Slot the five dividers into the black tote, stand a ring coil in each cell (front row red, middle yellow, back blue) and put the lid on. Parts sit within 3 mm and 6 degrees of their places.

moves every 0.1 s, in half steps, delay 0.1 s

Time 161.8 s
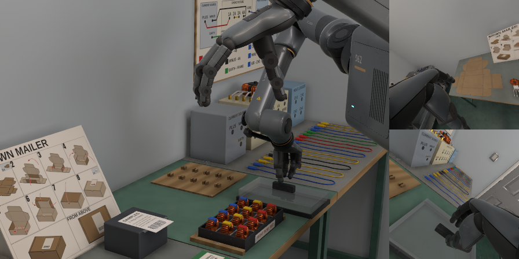C515 R571650666503600504553495585026t516525623i525568625m506568625r487540567e579537689 L519543464501600499599499514096t517513622i529394623m506393625r482393621e614544438

R498534501t500504500i500495500m500495500
R500522500t500503500i500495500m500495500
Rt500503500i500495500m500495500
R500500500t500504500i499494500m500494500
Rt500499500i500499500m500499500
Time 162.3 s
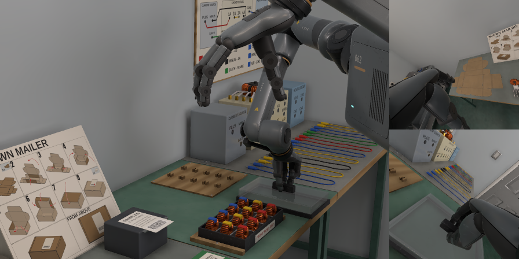C515 R571656666503600504553495585014t516530624i525561625m506561625r487540567e576540689 L519543464501600499599499514096t517513622i529394623m506393625r482393621e614544438

Rt501512497i500494498m500495497r500500499
Rt503524491i499489495m500490494r500500497
Rt504533486i499484493m500485492
Rr500500497
Ri499483493m500484492r500500497
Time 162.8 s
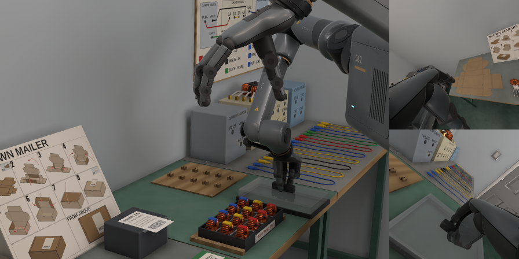C515 R571656666503600504553495585010t516533623i525559624m506559624r487540564e576541689 L519543464501600499599499514096t517513622i529394623m506393625r482393621e614544438

R500494500r500500497
R500478500r500500497
R499454498
R498422490500506500500t505531486r500501497
R493406477500516500500
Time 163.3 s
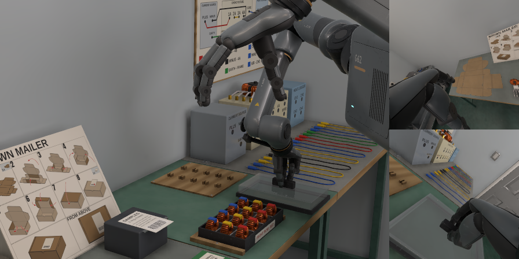C515 R570649666503600504553495585010t516533623i525559624m506559624r487540560e582534690 L519543464501600499599499514096t517513622i529394623m506393625r482393621e614544438

R482436455500536500500
R472476434500552500500r500501498
R463496424498560501500
R462502425498562501500e440528485
R465502423498560501500
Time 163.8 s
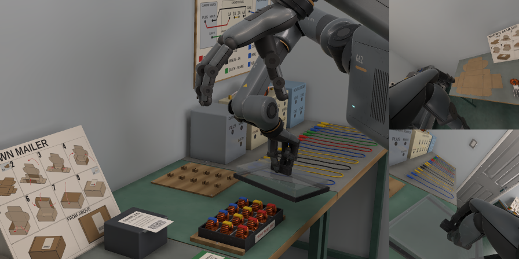C515 R564637651504600503583495556010t516533623i525559624m506559624r487542557e575536688 L519543464501600499599499514096t517513622i529394623m506393625r482393621e614544438

R467500423498560501500
R470498424498562501500
R468500424498562501500
R466502425498560501500
R465500423498560501500
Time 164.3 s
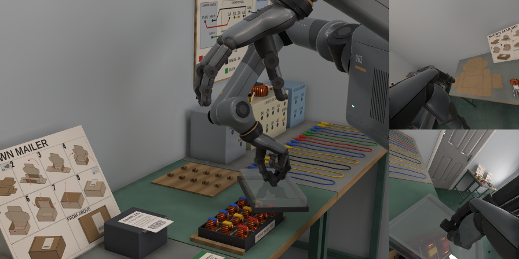C515 R555638630505600501600495502010t516533623i525559624m506559624r487542556e565542684 L519543464501600499599500514096t517513622i529394623m506393625r482393621e614544439

R468500424498562501500
R469500428498558501500
R475504443498546501500
R485508461498532501500e491506493
R492508480498516501500
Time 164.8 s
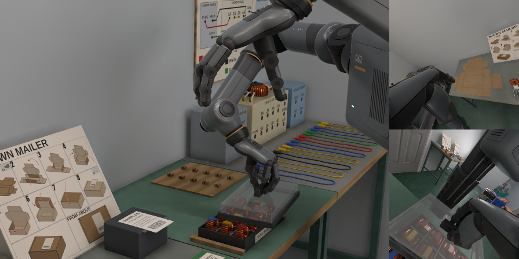C515 R548638612505600498589495454010t516533623i525559624m506559624r487542556e561546682 L519543464501600499599499514096t517513622i529394623m506393625r482393621e614544438

hold
hold
hold
R485500510
R467504520501502502500
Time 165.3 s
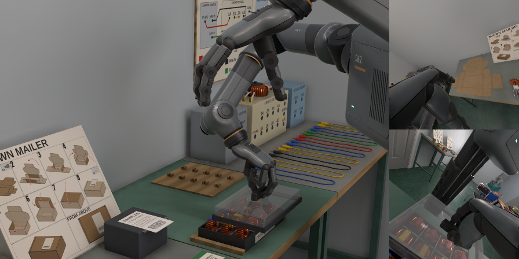C515 R547639611505600497587495451010t516533623i525559624m506559624r487542556e561546682 L519543464501600499599499514096t517513622i529394623m506393625r482393621e614544438

R458510525
R458518525
R472526517
R490530506
R499526503
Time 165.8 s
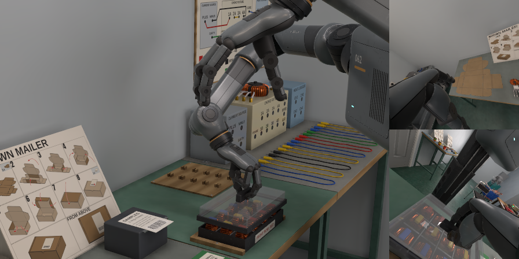C515 R537644616504600498586495450010t516533623i525559624m506559624r487542556e558550680 L519543464501600499599499514096t517513622i529394623m506393625r482393621e614544438

R502518499
R500514500
R500512500
hold
hold
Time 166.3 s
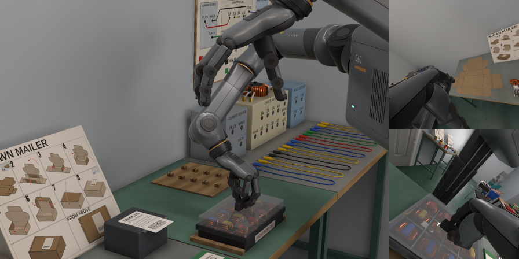C515 R537649616504600498586495450010t516533623i525559624m506559624r487542556e557552679 L519543464501600499599499514096t517513622i529394623m506393625r482393621e614544438

hold
R500502500
R500504500
hold
R500504500
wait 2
Rt503516495i499491497m500492497
Rt500501500i500499500m500499500
R500502500t500499500i500501500m500501500
R500500500t500499500i500502500m500502500
R500498500t500499500i500502500m500502500
R500494500t500498500i500503500m500503500
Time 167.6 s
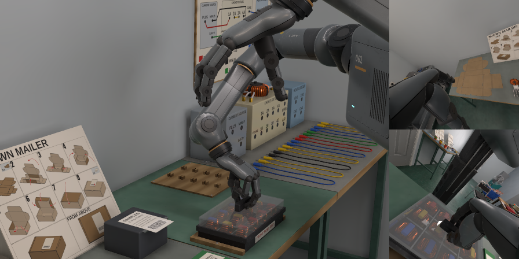C515 R537649616504600498586496450014t516530623i525561625m506561625r487542556e557552679 L519543464501600499599499514096t517513622i529394623m506393625r482393621e614544438

R500492500t500492500i501508500m500509500r500499504
R500486500t500487500i501513500m500514500r500498506
R502466499t501485500i501516500m500516500r500498506
R504440500r500499506
R523416504
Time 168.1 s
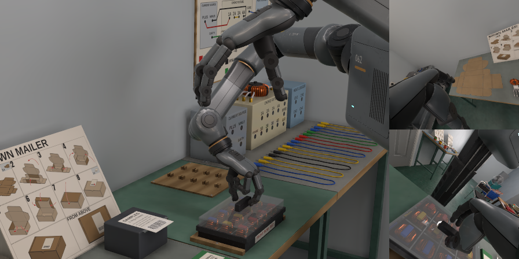C515 R538643616504600498586496450043t517517624i526576625m506577625r487540562e560547681 L519543464501600499599499514096t517513622i529394623m506393625r482393621e614544438

R545404504t500498500r500500503
R548418502499500498500
R539442502
R522470500r500500501
hold
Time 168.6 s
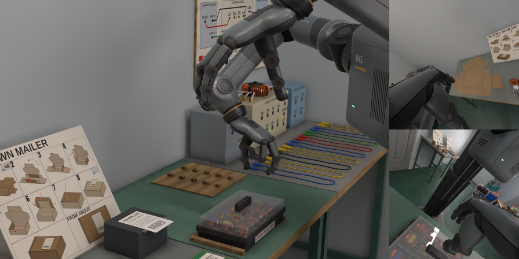C515 R548623617503600497586496450051t517513624i527580625m506580625r487540566e571537686 L519543464501600499599500514096t517513622i529394623m506393625r482393621e614544439

hold
hold
hold
hold
hold
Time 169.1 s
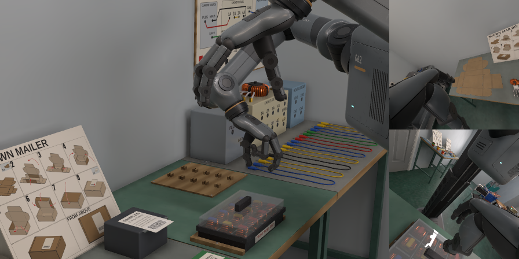C515 R547622617504600497586495450051t517513624i527580625m506580625r487540567e571537686 L519543464501600499599499514096t517513622i529394623m506393625r482393621e614544438

hold
hold
hold
hold
hold
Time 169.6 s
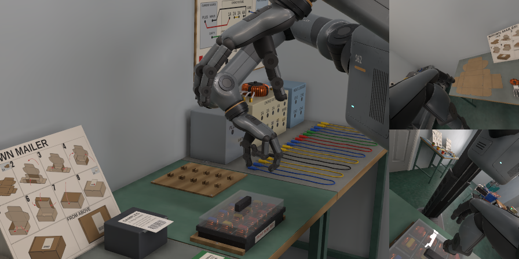C515 R547622617504600497586495450051t517513624i527580625m506580625r487540567e571537686 L519543464501600499599499514096t517513622i529394623m506393625r482393621e614544438

hold
hold
hold
hold
hold
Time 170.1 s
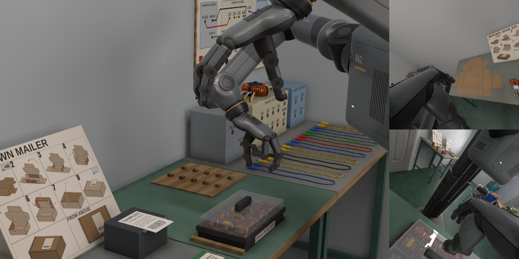C515 R547622617504600497586495450051t517513624i527580625m506580625r487540567e571537686 L519543464501600499599499514096t517513622i529394623m506393625r482393621e614544438

done
